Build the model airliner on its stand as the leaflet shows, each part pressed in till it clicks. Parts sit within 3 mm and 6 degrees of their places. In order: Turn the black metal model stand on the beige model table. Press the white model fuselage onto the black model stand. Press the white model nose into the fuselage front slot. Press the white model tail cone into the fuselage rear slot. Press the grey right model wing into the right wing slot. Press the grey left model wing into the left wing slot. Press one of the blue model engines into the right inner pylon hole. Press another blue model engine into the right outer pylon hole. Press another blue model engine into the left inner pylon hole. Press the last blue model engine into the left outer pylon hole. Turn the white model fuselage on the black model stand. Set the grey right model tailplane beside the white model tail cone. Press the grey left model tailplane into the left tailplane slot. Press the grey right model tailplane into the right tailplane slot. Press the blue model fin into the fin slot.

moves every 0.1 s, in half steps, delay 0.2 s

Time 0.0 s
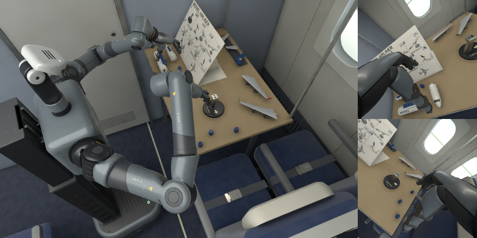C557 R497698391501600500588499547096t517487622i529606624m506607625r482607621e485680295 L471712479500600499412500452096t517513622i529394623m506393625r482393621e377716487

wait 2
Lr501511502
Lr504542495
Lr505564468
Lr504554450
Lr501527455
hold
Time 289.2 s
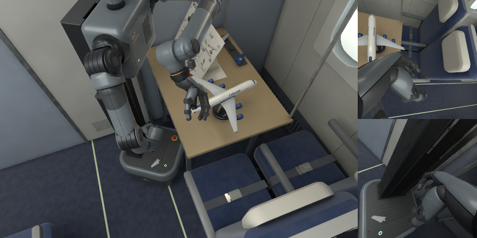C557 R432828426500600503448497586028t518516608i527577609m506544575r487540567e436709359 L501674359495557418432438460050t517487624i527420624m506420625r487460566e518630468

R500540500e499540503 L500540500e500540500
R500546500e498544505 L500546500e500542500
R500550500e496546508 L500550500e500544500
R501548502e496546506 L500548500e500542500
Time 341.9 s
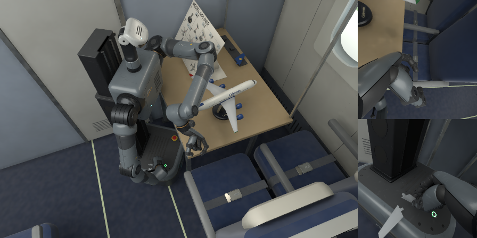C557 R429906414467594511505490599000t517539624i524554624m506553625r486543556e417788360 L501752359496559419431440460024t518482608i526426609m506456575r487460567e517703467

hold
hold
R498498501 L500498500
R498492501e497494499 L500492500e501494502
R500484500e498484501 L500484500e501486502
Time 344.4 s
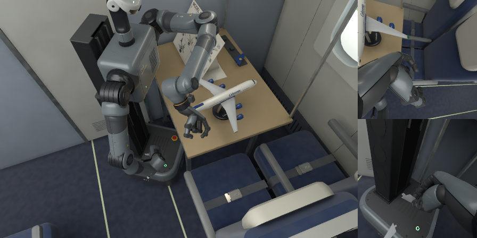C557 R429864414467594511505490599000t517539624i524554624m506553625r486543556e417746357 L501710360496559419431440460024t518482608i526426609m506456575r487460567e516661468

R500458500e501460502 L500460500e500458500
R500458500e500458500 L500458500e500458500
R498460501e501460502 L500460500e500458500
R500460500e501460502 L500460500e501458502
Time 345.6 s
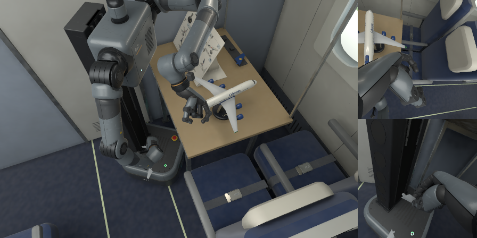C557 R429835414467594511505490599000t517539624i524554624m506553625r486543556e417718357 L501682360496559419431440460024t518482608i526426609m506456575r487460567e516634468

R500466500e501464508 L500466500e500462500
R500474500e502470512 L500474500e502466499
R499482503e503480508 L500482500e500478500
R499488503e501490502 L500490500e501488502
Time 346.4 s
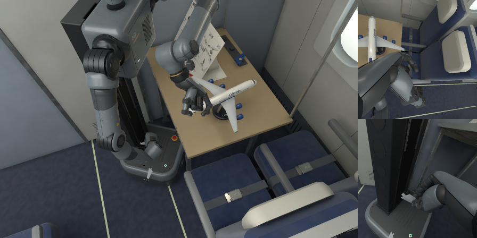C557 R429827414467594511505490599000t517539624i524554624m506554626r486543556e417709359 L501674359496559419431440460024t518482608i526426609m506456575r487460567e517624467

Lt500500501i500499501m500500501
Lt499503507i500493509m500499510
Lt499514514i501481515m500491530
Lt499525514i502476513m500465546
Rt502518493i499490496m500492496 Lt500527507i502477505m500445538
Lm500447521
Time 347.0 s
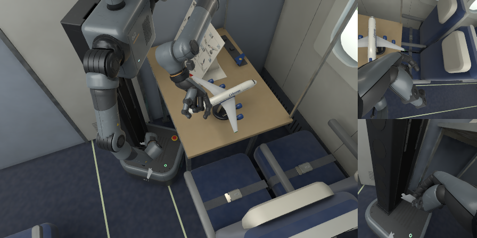C557 R429827414467594511505490599000t517539624i524554624m506554626r486543556e417709359 L501674359496559419431440460050t516494621i528408624m506448604r487460567e517624467

Li501494499m500466504
Lm500485500
Li500499500
Lt500498501m500499500
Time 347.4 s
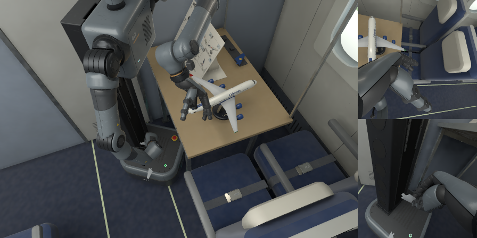C557 R429827414467594511505490599000t517539624i524554624m506553625r486543556e417709359 L501674359496559419431440460096t517513622i529394623m506394625r487460567e517624467

R502494499502498493500 L507508506500508500500t500487502i499505501m500507500
R504486501503494480500 L517520513500520500500t500482502i499511501m500512500
R504472501507492468500 L535538519499534504500i499511501m500511500
R506458498514492457500 L549552529496544508500t500490500i499509500m500511500
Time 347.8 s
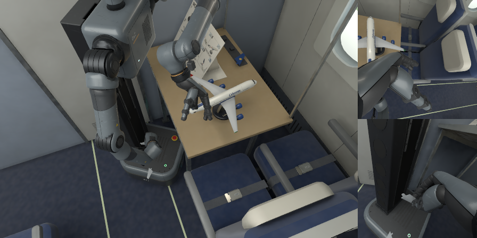C557 R430825414476596512500488599000t517539624i524554624m506553625r486543556e415708357 L503677361488559420427440467080t517499624i528403626m506402625r487460567e519626470

R504448494517492449500 L555554533496550508500i499508499m500511500
R501444491516492445500 L550548537499552504500t500493500i499509500m500512500
R494438489514490444500 L537532537503552497500i499509500m500506500
R490434489512488445500 L520514537505550485500i500504500m500505500
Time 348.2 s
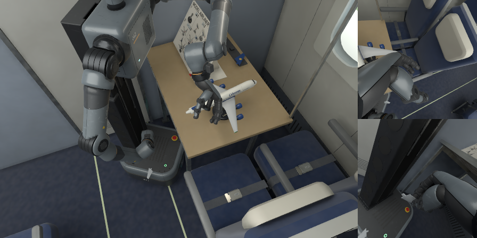C557 R432813413511597523487479597000t517539624i524554624m506553625r486543556e399700352 L513688369457557430423437496060t517491624i527414625m506415625r487460567e526639486

R486430490505484445500 L510504543507550478500i500503500m500503500
R485428493499480445500 L508506550504550477500i500499500m500502500
R488428496495476446500 L511518558500550477500t500495499i500502499m500503499r500500498
R492428501491474448500 L513534565496550478500t500501500i500500499m500501500r500500499
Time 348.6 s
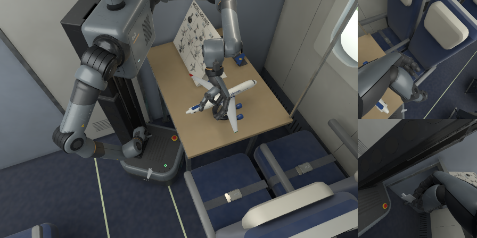C557 R430800411541587529469483594000t517539624i524554624m506553625r486543556e382688351 L515689377445565448418447520054t517488624i527417625m506418625r487460567e528642496

R496430506488472449500 L512546568494550477500t500496500i500503500m500503500r500500499
R501436508487472452500 L510554569491548476500t500502500i500501500m500499500r500500501
R506438511485470452500 L504562569490546474500
R511442513485468454500 L495566568490544472500m500499500
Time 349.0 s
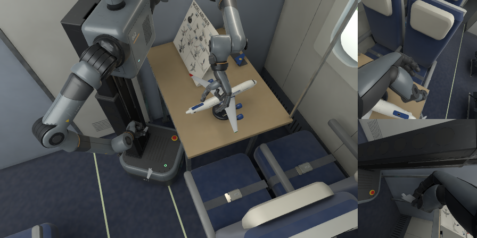C557 R430783413566567535446510584000t517539624i524554624m506553625r486543556e372676351 L518701394442575467424465555050t517486624i527419625m506420625r487460566e528649510

R518446519485468454500 L486566567491544469500
R525448521485468454500 L481566569491542465500
R532450524487468454500 L475562565493536462500
R540452528487466454500 L472556557495532463500
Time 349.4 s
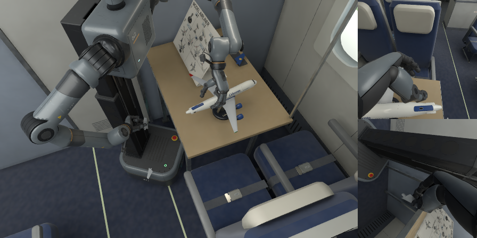C557 R434772417575550544436535568000t517539624i524554624m506553625r486543556e369669351 L515714407452585478437484576052t517487624i527419624m506419625r487460566e525656525

R545456530488466455500 L475544541498526471500
R553458529490466455500 L481534524499520481500
R561460533490468455500 L491520512500512489500
R568460535489468453500 L497508503
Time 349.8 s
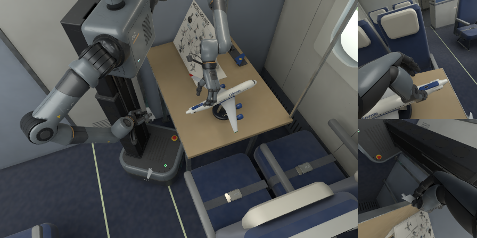C557 R444761424575529560438562547000t517539624i524554624m506553625r486543556e371670349 L511724417468593483451499587052t517487623i527419624m506419625r487460566e522657532

R575462536489468453500
R582462538489470453500 L500500500
R590462531485474452500
R597460522482480451500
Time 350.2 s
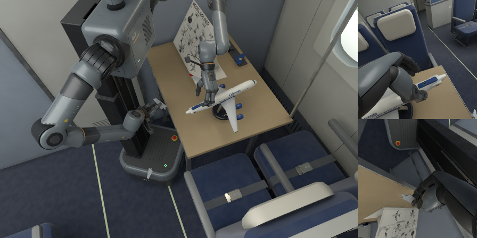C557 R462751433564507577458587526000t517539624i524554624m506553625r486543556e378679348 L510725418469594484453499588052t517487623i527419624m506419625r487460566e522657532

R593460504475496456500e538532494
R581460483470514464500e515514499
R560462467469526473500e484506514
R540468458473530478500e456506537
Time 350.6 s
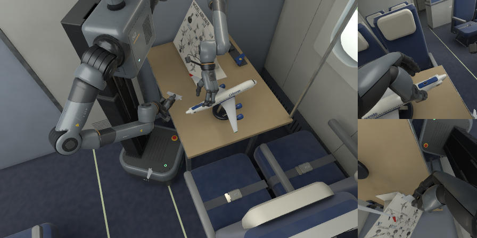C557 R479743433564503577484598510000t517539624i524554624m506553625r486543556e386686347 L511725418469594484453499588052t517487623i527419624m506419625r487460566e522657532

R525478457477524483500e451502539
R515488460482516485500e467496525
R509496473488508490500
hold
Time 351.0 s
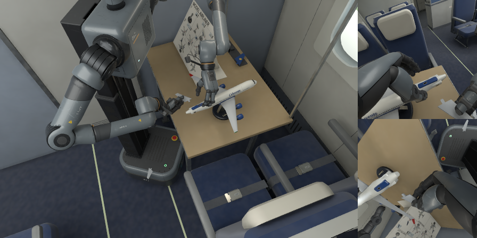C557 R486738424576505565499600494000t517539624i524554624m506553625r486543556e378686353 L510725418469594484453499588052t517487623i527419624m506419625r487460566e522657532

hold
hold
R498500501 L498502501
R499500492498500501500 L496518499
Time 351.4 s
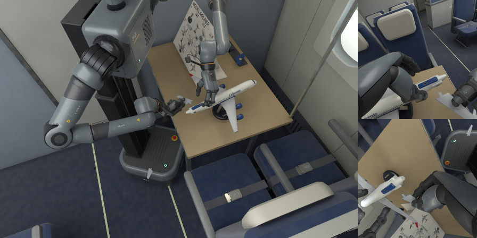C557 R487738423577505564500600492000t517539624i524554624m506553625r486543556e377686354 L511725418469594484453499588052t517487623i527419624m506419625r487460566e522658532

R502502482496500499500t503519493m500491496 L494534496499500498500
R503504480496500499500 L496538495
R501506480 L496534495
R500502489498500501500 L495530498
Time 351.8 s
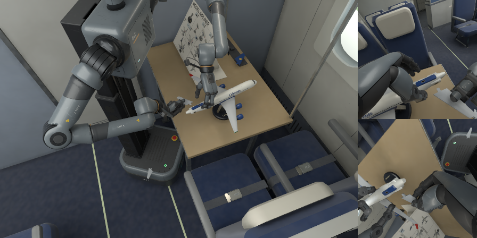C557 R487739420577506564501599489000t517539624i524554624m506553625r486543556e377684352 L510732417470594484453500588052t517487623i527419624m506419625r487460566e522661530

R501500496 L496524499t500497500i500503500m500503500
R500500500 L497516499t500495500i500505500m500505500
L497508499t500495500m500505500
Lt500495500i500505500m500505500
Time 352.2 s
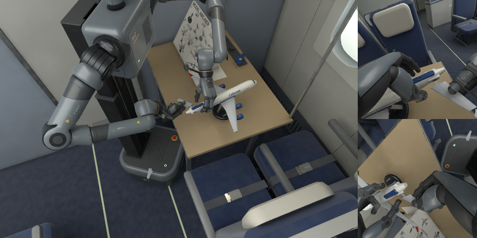C557 R487739419577507563500599489000t517539624i524554624m506553625r486543556e378683351 L509736416470594484453500588045t517484624i526423624m506423625r487460566e522664529

Lt500496500i500505500m500505500
Lt500496500m500505500
Lt500496500i500504500m500502500
Lt500496500i500504500m500500499
